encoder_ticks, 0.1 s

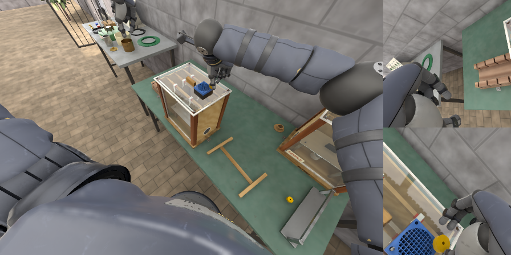R joints 97 -3 -88 78 60 -96 93, 566 98 1083, -1 -1 -100, 97 -26 -1, 29, tips -1 23 123, 24 67 126, 6 66 125, -10 40 66, -21 39 59. L joints -16 128 23 97 95 -59 22, 548 437 1225, 0 32 -95, -100 0 0, 16, tips 15 -25 124, 16 -68 126, 6 -43 74, -10 -40 66, -21 -39 59. Torso joints 718. Base. Head 21 56. Camera 115 23 1417, 52 20 -83, 36 -93 0
3154,2017,1045,2937,2732,951,3105,29,-1,23,123,24,67,126,6,66,125,-10,40,66,-21,39,59,1864,3501,2308,3154,3132,1374,2303,16,15,-25,124,16,-68,126,6,-43,74,-10,-40,66,-21,-39,59,718,0,0,2048,2286,2690

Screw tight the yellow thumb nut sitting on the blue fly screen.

3156,1998,1047,2961,2735,934,3146,25,18,27,124,24,67,125,6,67,125,-10,40,66,-21,39,59,1865,3502,2308,3155,3132,1374,2304,16,15,-25,124,15,-68,126,6,-43,73,-10,-40,66,-21,-39,60,718,0,0,2049,2285,2690
